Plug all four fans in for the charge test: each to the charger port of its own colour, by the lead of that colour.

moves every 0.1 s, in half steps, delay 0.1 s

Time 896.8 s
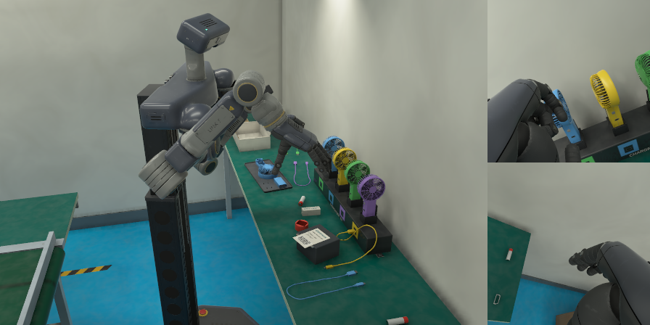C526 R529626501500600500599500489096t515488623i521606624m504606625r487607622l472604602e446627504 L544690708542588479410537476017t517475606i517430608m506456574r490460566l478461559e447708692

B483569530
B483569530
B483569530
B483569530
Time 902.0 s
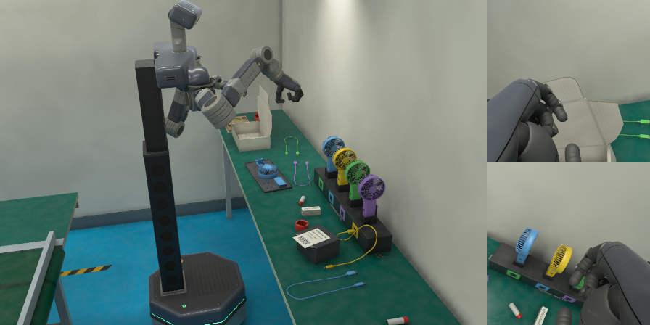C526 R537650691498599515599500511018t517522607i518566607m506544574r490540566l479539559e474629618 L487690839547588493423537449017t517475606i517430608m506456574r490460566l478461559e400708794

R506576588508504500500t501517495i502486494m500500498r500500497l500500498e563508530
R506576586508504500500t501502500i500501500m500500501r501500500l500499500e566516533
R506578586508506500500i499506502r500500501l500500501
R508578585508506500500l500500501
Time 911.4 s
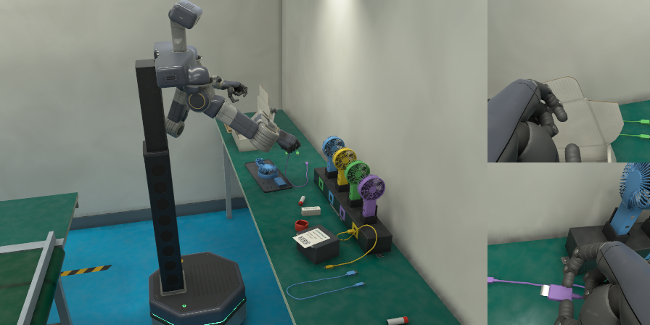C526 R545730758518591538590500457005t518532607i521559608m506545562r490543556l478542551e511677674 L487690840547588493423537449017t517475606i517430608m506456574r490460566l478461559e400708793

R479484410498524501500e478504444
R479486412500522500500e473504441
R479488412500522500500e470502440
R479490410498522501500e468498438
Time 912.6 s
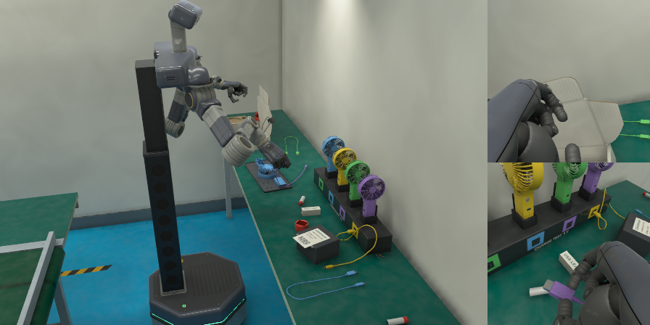C526 R532722696533591526561501421005t519532607i518560608m506545562r490543556l478542551e482670629 L487690839547588493423537449017t517475606i517430608m506456574r490460566l478461559e400708793

R479494410498516501500e431460449
R481496412500516500500e427458454
R483498411500516500500e426454461
R485506411498516501500e429456468
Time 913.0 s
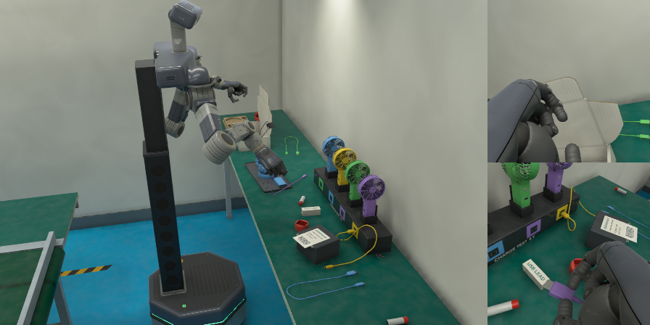C526 R528722676535591521551500414005t519532607i518560608m506545562r490543556l478542551e466661619 L487690839547588493423537449017t517475606i517430608m506456574r490460566l478461559e400708793

R489512412500518500500e431462476
R496522414500520500500e444474485
R502532418500520500500e459488493
R513544428500520500500
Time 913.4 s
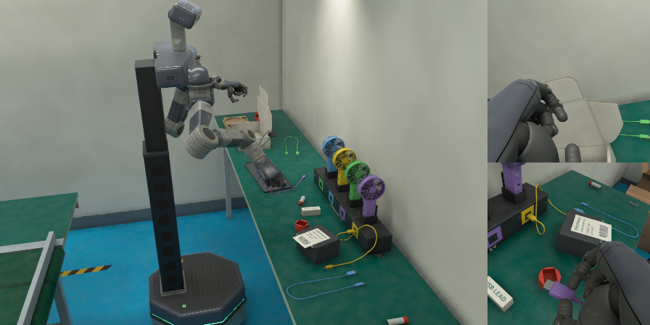C526 R527726659538591517540500408005t519532607i518560608m506545562r490543556l478542551e456655616 L487690839547588493423537449017t517475606i517430608m506456574r490460566l478461559e400708793

R521554436500520500500
R531562449500520500500e514538513
R543564461498518501500t500507497i502491495e534544517
R556560478498516501500t500509496i502489494e550548521
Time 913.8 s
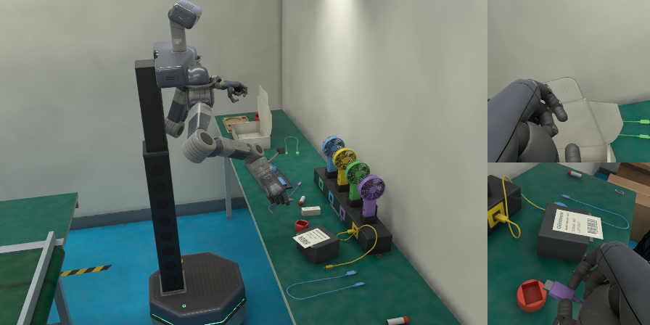C526 R533738646539591511526501403005t519532607i518560608m506545562r490543556l478542551e453660617 L487690839547588493423537449017t517475606i517430608m506456574r490460566l478461559e400708793

R566552492499512498500t500510495i502488493e556550528
R577536507499506498500t500512494i503487492e548560536
R580524519t500513493i503486491e551552540
R571512523e557530534
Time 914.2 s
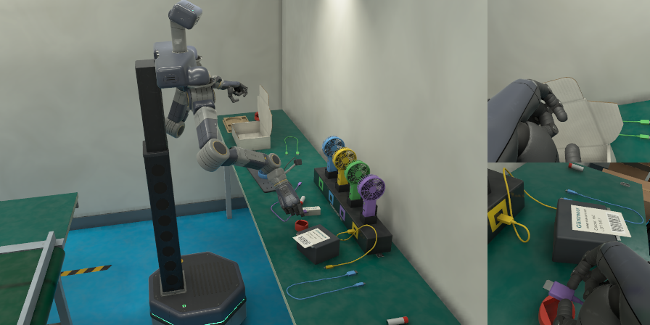C526 R551750645540591508519501402005t519532607i521559608m506545562r490543556l478542551e467674625 L487690839547588493423537449017t517475606i517430608m506456574r490460566l478461559e400708793

R561504524500498500500e553512526
R545500518t501511494i500488492e541506521
R531500514499498498500t501506497i500491495e529502515
R515498508t501505498i500493496e515502508
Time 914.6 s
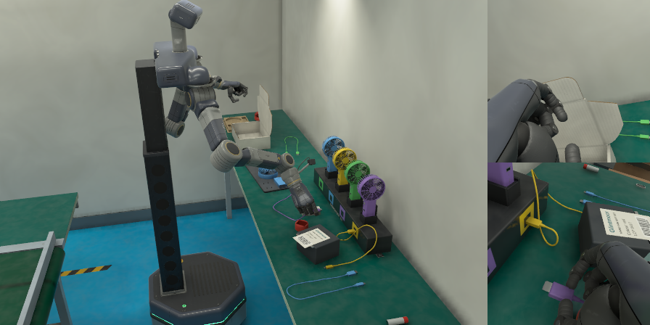C526 R561751649540591509520501402005t519532607i519560608m506545562r490543556l478542551e475675629 L487690839546588493423537449017t517475606i517430608m506456574r490460566l478461559e400708793

hold
hold
hold
hold
hold
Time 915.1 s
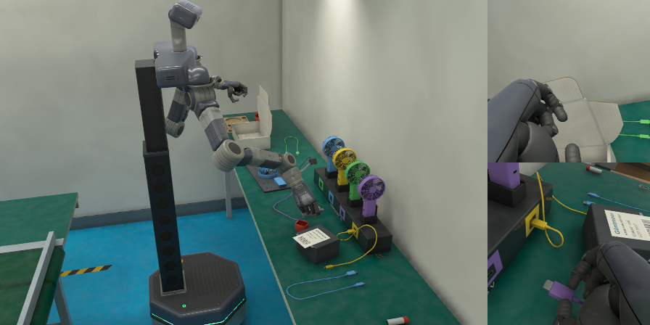C526 R562750650540591509520500402005t519532607i519559608m506545562r490543556l478542551e477676630 L487690839547588493423537449017t517475606i517430608m506456574r490460566l478461559e400708793

hold
R499498502
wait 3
R504504501497498503500
R511510503495496505500
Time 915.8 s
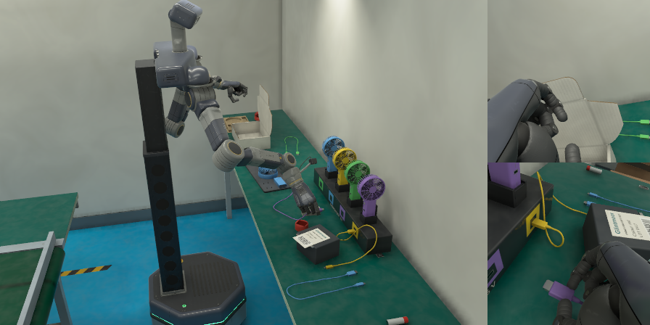C526 R562750650540591509520500402005t519532607i519559608m506545562r490543556l478542551e477676630 L487690839547588493423537449017t517475606i517430608m506456574r490460566l478461559e400708793

R521516507494496508500
R529520508492496509500
R534520509493498506500
R531520508497498503500
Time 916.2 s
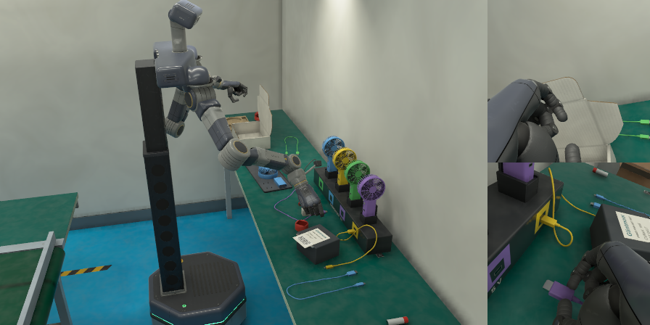C526 R567754651535594505523497403005t519532607i519559608m506545562r490543556l478542551e484676634 L487690839547588493423537449017t517475606i517430608m506456574r490460566l478461559e400708793

R527514507
R523508506e523498516
R516502504
R511500501
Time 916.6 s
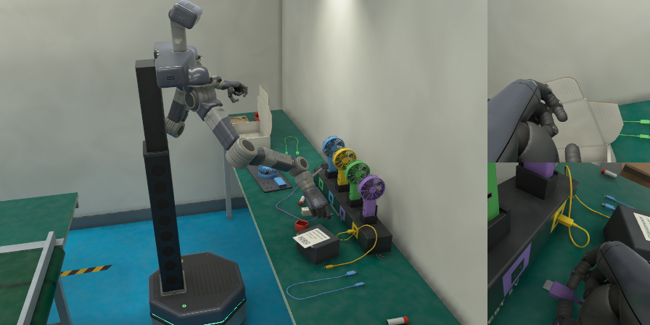C526 R573758652533594504524496403005t519532607i519559608m506545562r490543556l478542551e490677639 L487690839547588493423537449017t517475606i517430608m506456574r490460566l478461559e400708793

R504498501
hold
R498498501
hold
hold
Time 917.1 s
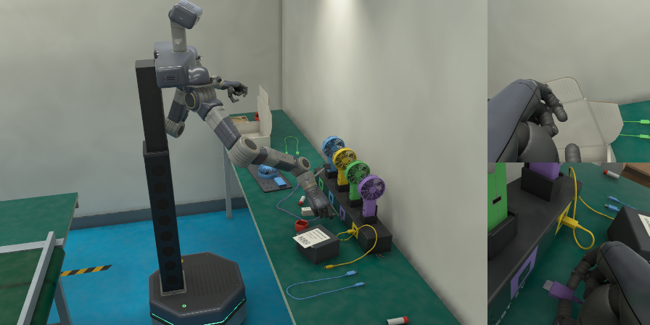C526 R575758652534594504524496403005t519532607i519559608m506545562r490543556l478542551e491677640 L487690839547588493423537449017t517475606i517430608m506456574r490460566l478461559e400708793

R507498502
R518496503499500498500
R523496506
R520496505
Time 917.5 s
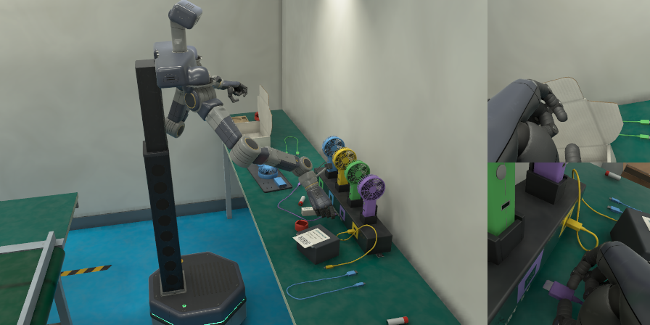C526 R578758653534594504524496403005t519532607i519559608m506545562r490543556l478542551e492677642 L487690839547588493423537449017t517475606i517430608m506456574r490460566l478461559e400708793

R516498504
R511498503
R507498504
R505498503
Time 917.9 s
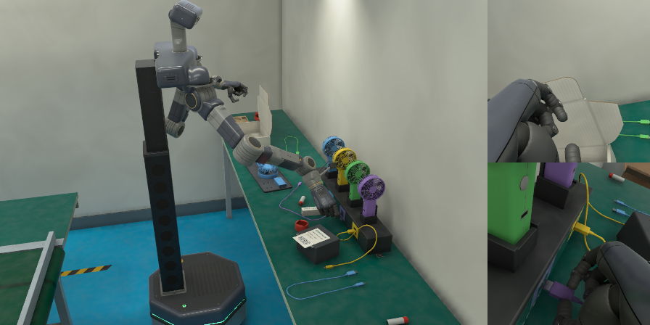C526 R581758654534594504524496403005t519532607i519559608m506545562r490543556l478542551e495677644 L487690839547588493423537449017t517475606i517430608m506456574r490460566l478461559e400708793

R504498501t499505497
R505498503
Rt499507496i501492495
Rt500508496i501490495
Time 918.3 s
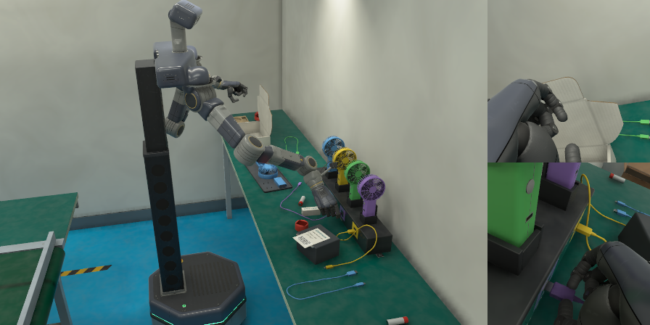C526 R582758654534594504524495403005t518532607i518560608m506545562r490543556l478542551e496677645 L487690839547588493423537449017t517475606i517430608m506456574r490460566l478461559e400708793

Rt501509495i502489494
R501498502t501511494i502487493
Rt502515492i504484490m500500501l500500501
Rt503522486i505478484
R501498502502500501500t503523486i505477484
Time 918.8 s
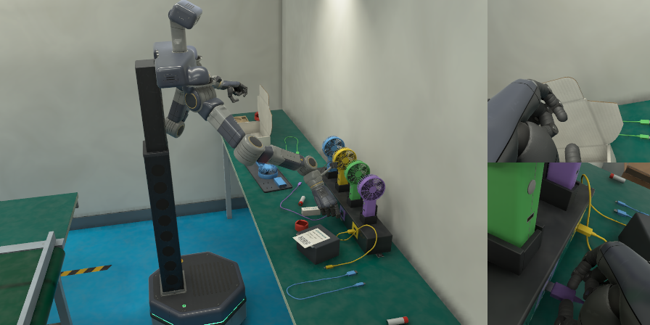C526 R582758654534594504524495403005t518532607i518560608m506545563r490543556l478542551e496677645 L487690839547588493423537449017t517475606i517430608m506456574r490460566l478461559e400708793

Rt503524485i506476483l501500500
R502498501502500499500m500500499
hold
R501498502502498499500
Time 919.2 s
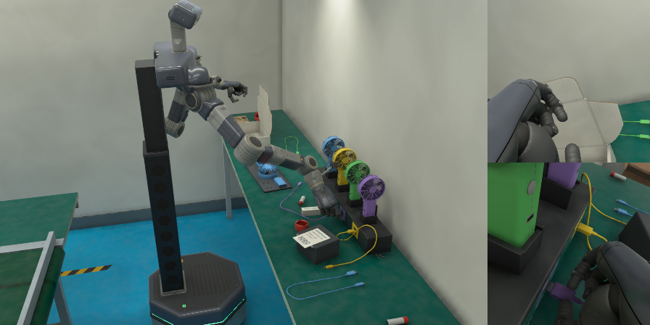C526 R582758654534594505524497403005t518532607i518559608m506545563r490543556l478542551e496677645 L487690839547588493423537449017t517475606i517430608m506456574r490460566l478461559e400708793

hold
hold
R505498503
R507498504
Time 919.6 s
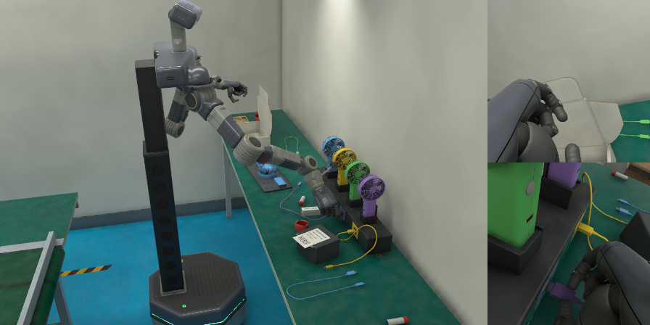C526 R582758654534594506524498403005t518532607i518559608m506545562r490543556l478542551e496677645 L487690839547588493423537449017t517475606i517430608m506456574r490460566l478461559e400708793

R508496506
R510496507
R512496507
R515496508e515492508
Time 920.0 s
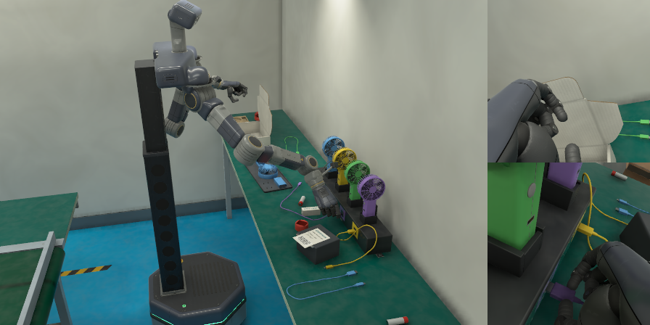C526 R583758654534594506524497403005t518532607i518559608m506545562r490543556l478542551e496677645 L487690839547588493423537449017t517475606i517430608m506456574r490460566l478461559e400708793

R515496510
R515496510
R509498508
hold
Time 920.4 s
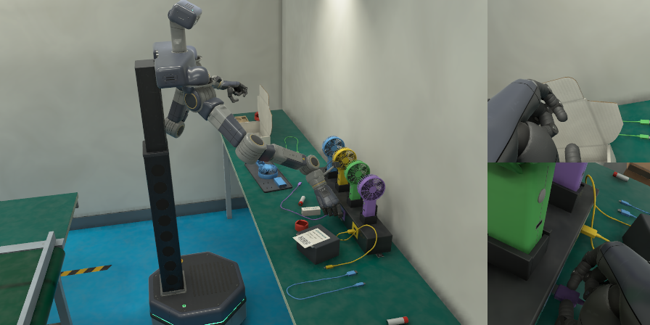C526 R585757655534594506524497403005t517532607i518559608m506545562r490543556l478542551e498676646 L487690839547588493423537449017t517475606i517430608m506456574r490460566l478461559e400708793

hold
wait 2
R508498506
R510500507t505525483
R510500507
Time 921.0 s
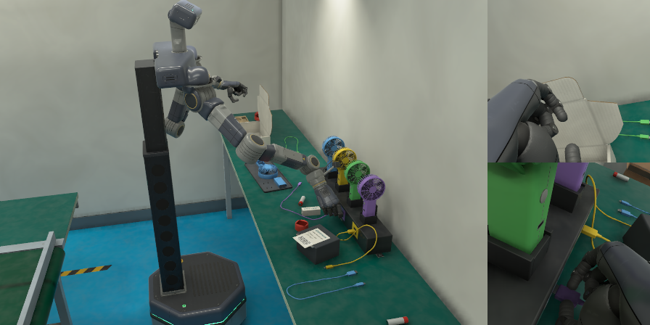C526 R585757655534594506524497403005t517532607i518559608m506545562r490543556l478542551e498676647 L487690839547588493423537449017t517475606i517430608m506456574r490460566l478461559e400708793

R510500507
R510500507
hold
hold
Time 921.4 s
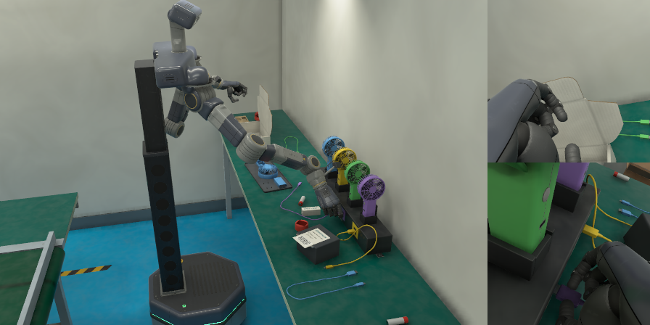C526 R585758655534594506524497403005t517532607i518559608m506545562r490543556l478542551e499677647 L487690839547588493423537449017t517475606i517430608m506456574r490460566l478461559e400708793

R505498503500500500500t504519489i504481488
R498498501t501507497i501493497
Rt500499500i500501500
R498500501499500498500t500498500i500502500
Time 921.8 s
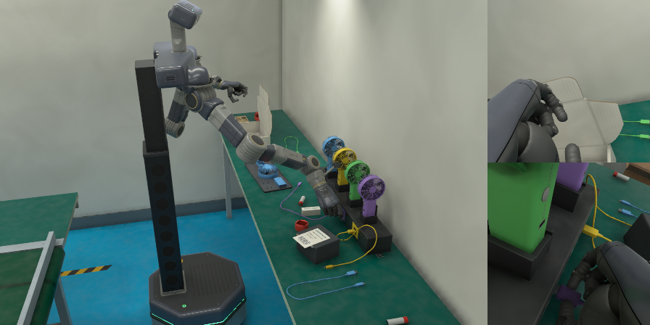C526 R585758655534594506524497403005t517532607i518560608m506545562r490543556l478542551e498677647 L487690839547588493423537449017t517475606i517430608m506456574r490460566l478461559e400708793

R492500500504506493500t500496500i500503500
R483502499509510489500t500495500i500504499
R481502499506508492500t500493499i499507499m500499505r500498503l501498502
R483500499501502496500t500497500m500499506r500499503l500499503
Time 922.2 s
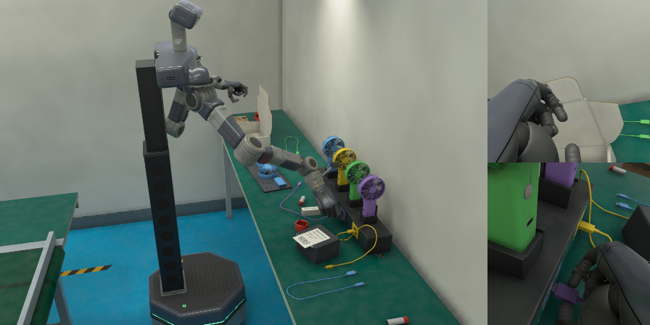C526 R584758655539592508519500402012t517528607i518564608m506545562r490543556l478542551e496678646 L487690839547588493423537449017t517475606i517430608m506456574r490460566l478461559e400708793

R489500499t500499500i499503500m500501507r500498506l501498506
Rm500500506r500499504l500499505
Rm500500505l500499502
Rm500499504r500500502l500500502
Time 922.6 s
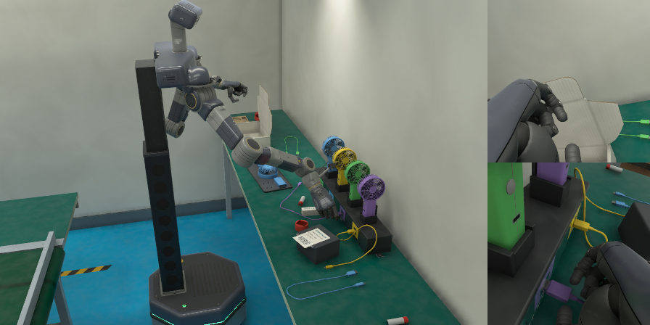C526 R582759654540591507519499402016t517525607i517568608m506544571r490541562l478539557e494679644 L487690839547588493423537449017t517475606i517430608m506456574r490460566l478461559e400708793

Rr500500502
R496500501r500500502
R496502501502500501500r500500502l501500501
Rl501500501
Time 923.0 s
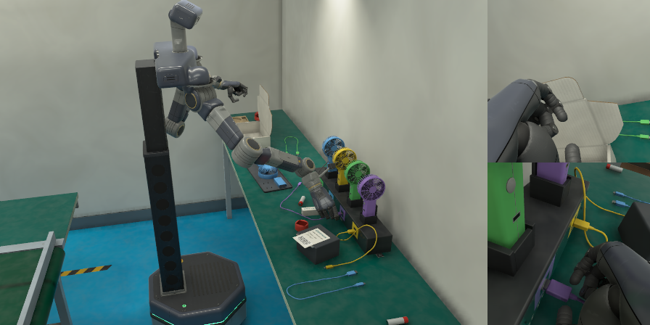C526 R582759654540591508519500402016t517525607i517568608m506544574r490541564l478539558e494679644 L487690839547588493423537449017t517475606i517430608m506456574r490460566l478461559e400708793

R498500501
Rr500499501
Rt501505499i501495500
hold
Ri501495500
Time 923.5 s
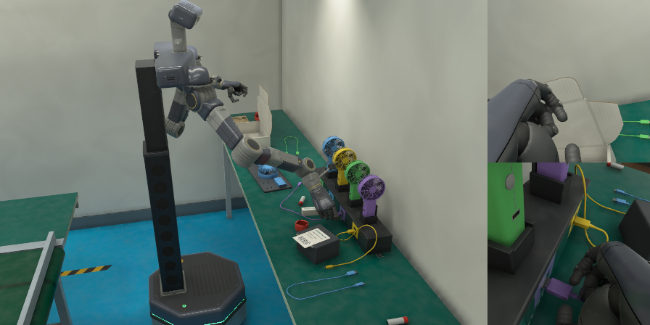C526 R582759655540591508519501402012t517527607i518566608m506544574r490540566l479539559e494679644 L487690839547588493423537449017t517475606i517430608m506456574r490460566l478461559e400708793

Rt500502500i500495500
Ri500495500
Rt500502500i500495500
Rt500503500i500500499
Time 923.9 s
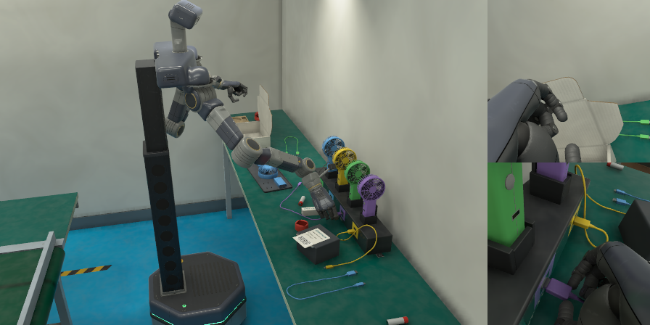C526 R582759654540591508519501402006t517530606i518560608m506544574r490540566l479539559e494679644 L487690839547588493423537449017t517475606i517430608m506456574r490460566l478461559e400708793

Rt500502499i500497498
Rt501507496i502492495m500500497r500501498l500500498
Rt502511494i503487493r500500497
Rt502512494i503487493m500500497r500500497l501500497
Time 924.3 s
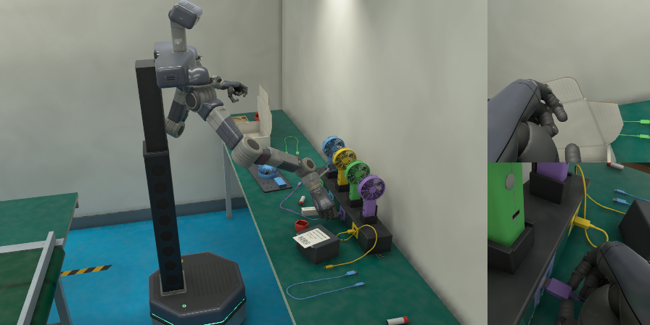C526 R582759655540591508519501402004t517532606i519559607m506544572r490540565l479539558e494679644 L487690839547588493423537449017t517475606i517430608m506456574r490460566l478461559e400708793

Rt502513494i502487493m500500497r500500497
Rm500500497r500500497l501501498
Ri498488494m500500497r500500497l500500498
Rt502511496m500500497r500500497l500500498
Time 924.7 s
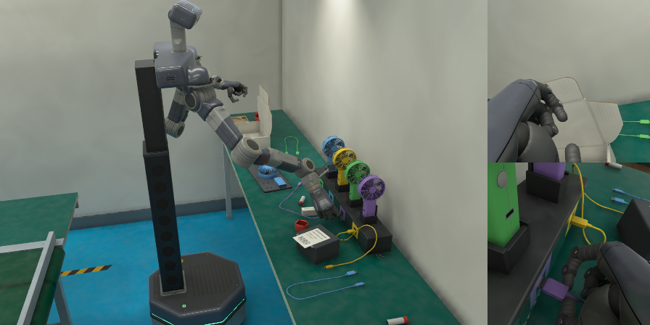C526 R581760654539592508518501402000t517535604i526555606m506544568r490540561l479540555e493679644 L487690839547588493423537449017t517475606i517430608m506456574r490460566l478461559e400708793

R506492507
R509490508i494490495m500500497r500501497l500501498
R509490508499498498500
R509490508t502512494m500500497l500501498
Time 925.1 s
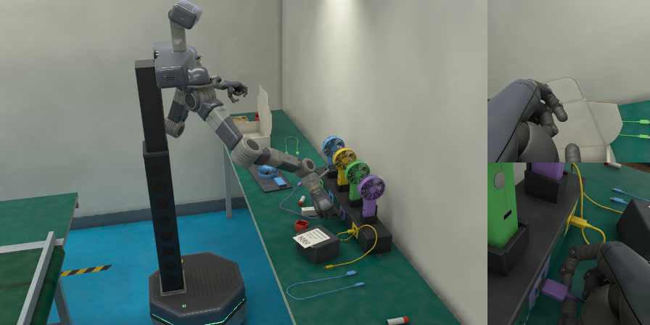C526 R581760653539592508518501402000t516536605i527555607m506544565r490540558l479540553e493679644 L487690839547588493423537449017t517475606i517430608m506456574r490460566l478461559e401708793

hold
Ri495489494m500501498r500501499l500501499
R509492508
Ri497487493r500501499l500501499
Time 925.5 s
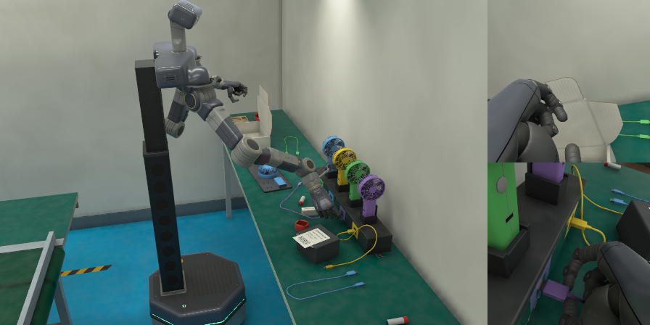C526 R582759654540591508518501402000t513536605i519556607m506545562r490541557l478541551e494679644 L487690839547588493423537449017t517475606i517430608m506456574r490460566l478461559e400708793

hold
Rt506512494r499502499
R508496506
R510496507
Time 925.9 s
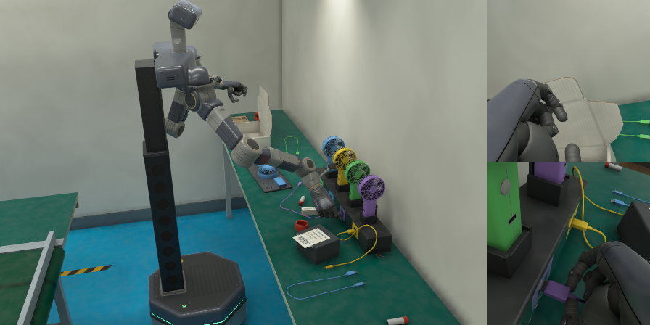C526 R582759654540591508518500402000t513536605i520556607m506545562r490543556l478542551e494679644 L487690839547588493423537449017t517475606i517430608m506456574r490460566l478461559e400708793

R512498507
R515500508
R517500508
R517498510
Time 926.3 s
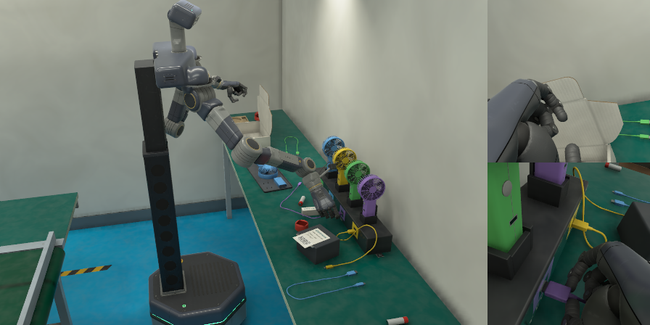C526 R582759654540591507518500402000t512537604i520556607m506545562r490543556l478542551e494679645 L486690839547588493423537449017t517475606i517430608m506456574r490460566l478461559e400708793

hold
hold
R517498510t508514493i502484490m500500501
R517500510t508521488i503478485
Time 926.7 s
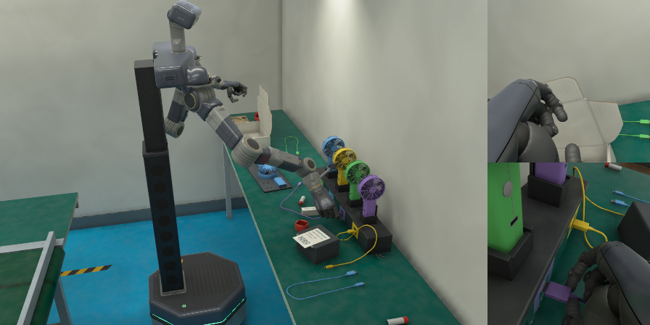C526 R582759653540591507518500402000t512537604i520556607m506545562r490543556l478542551e495679645 L486690839547588493423537449017t517475606i517430608m506456574r490460566l478461559e400708793

R518500512t509522487i504478484
R520500511e518492512
hold
hold
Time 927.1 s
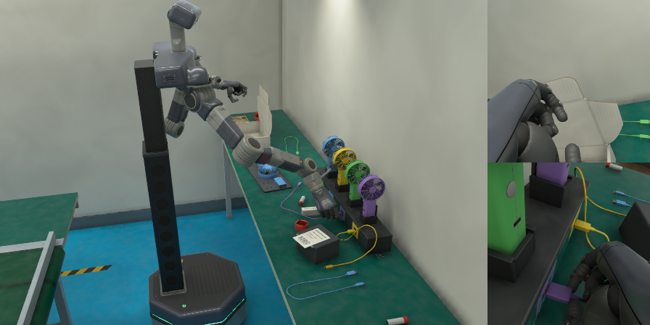C526 R583759653540591507518500402000t510537604i519555607m506545563r490543556l478542551e496679646 L486690839547588493423537449017t517475606i517430608m506456574r490460566l478461559e400708793

hold
hold
R504498507500498500500t509519489i504481487r500500501l500499501
R499498502500500500500t508507497i501493495m500499504r500498503l501498503
R499498502t506494502i499508500m500500506r500499505l501499505
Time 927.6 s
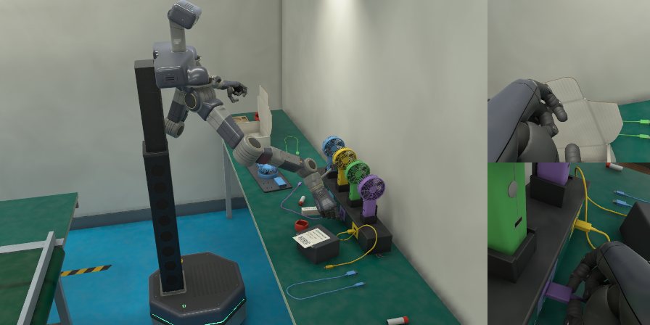C526 R583759653540591507518500402000t511537604i519555607m506545563r490543556l478542551e496679646 L487690839547588493423537449017t517475606i517430608m506456574r490460566l478461559e400708793

R499498502t505489502i498514501m500499510r500498505l501499505
R494490500t506487502i498515501l500499503
R487482499t507487503i499509501r500500502l500500502
R476476494t503495501i500502500r500500502l500500502
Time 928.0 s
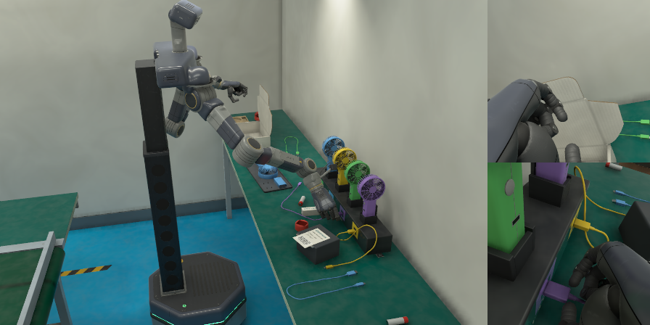C526 R583759654540591508518500402013t515528606i517567608m506543573r490541562l478540556e495679645 L487690839547588493423537448017t517475606i517430608m506456574r490460566l478461559e400708793

R469472494t500501500
R467472493r500500502
R470476496r500500502l501500501e483488476
R483486499
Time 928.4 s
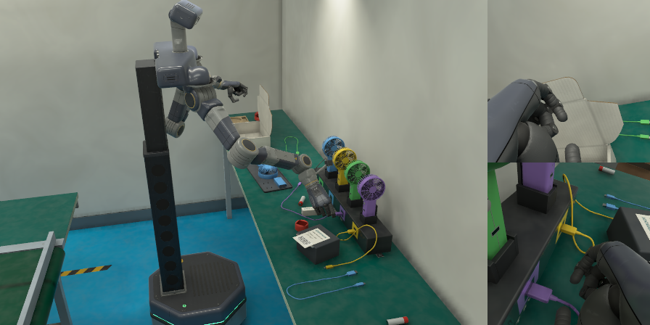C526 R576753652540591507518500402017t518524607i517570608m506543574r490541564l478540558e488677637 L487690839547588493423537449017t517475606i517430608m506456574r490460566l478461559e400708793

R494496500
Rr500499501l500499501
R498498501
Rt500502500i500497500
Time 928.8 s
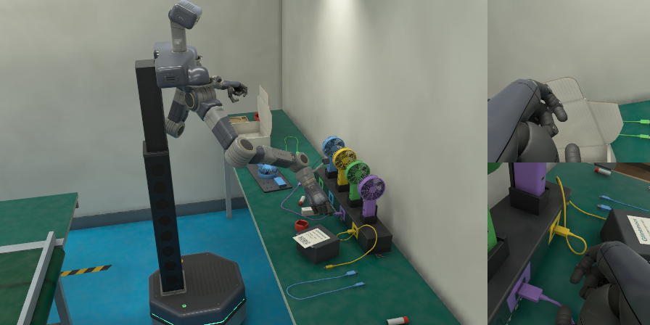C526 R575752652540591507518500402016t517525606i517570608m506543574r490541566l479539559e488676637 L487690839547588493423537449017t517475606i517430608m506456574r490460566l478461559e400708793

Rt500505498i501494498m500500499r500500499l501500499
Rt500502500i500498500m500500501r500500501l501500500
Rt500507498i501494498m500500499r500500499l500500499
Rt500499501i500501501m500500501r500500501l500500501
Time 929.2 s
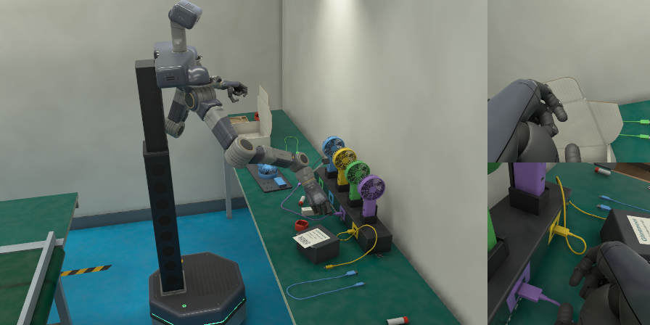C526 R575752652540591507518500402011t517528606i518566607m506543574r490540566l479539559e488676637 L487690839547588493423537449017t517475606i517430608m506456574r490460566l478461559e400708793

hold
R501500502
R510512506501498498500
R521524509
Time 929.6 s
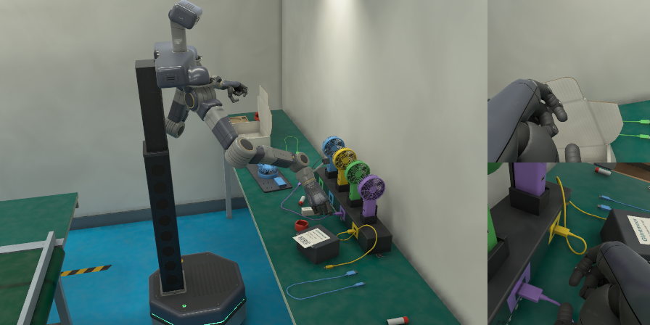C526 R575752652540591507518500402012t517528606i518566607m506543574r490540566l479539560e488676637 L487690839547588493423537449017t517475606i517430608m506456574r490460566l478461559e400708793

R526528511499498498500
R524524512
R514514506
hold
